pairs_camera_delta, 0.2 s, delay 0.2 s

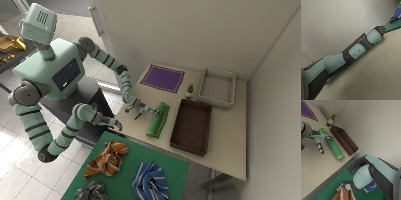R -191 157 787, 20 62 76, 96 1 -27, 31, tips 13 17 104, 17 61 106, 3 61 105. L 2 114 984, 45 74 50, -80 10 59, 81, tips 102 -1 27, 23 -122 80, 4 -129 85. Base. Camera 838, -7 -61 -79

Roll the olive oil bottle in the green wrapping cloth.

R: position x=+0 y=+0 z=+0 rotation rx=+0.0 ry=-0.1 rz=+0.0 grip=+1 thumb thumb_x=+0 thumb_y=+0 thumb_z=+0 index index_x=+0 index_y=+0 index_z=+0 middle middle_x=+0 middle_y=-1 middle_z=+0 | L: position x=+18 y=+8 z=-2 rotation rx=+0.0 ry=-0.2 rz=+0.2 grip=-1 thumb thumb_x=+0 thumb_y=+0 thumb_z=+0 index index_x=+0 index_y=+1 index_z=+1 middle middle_x=+0 middle_y=+1 middle_z=+1 | base forward=+0 left=+0 turn_left=+0.0
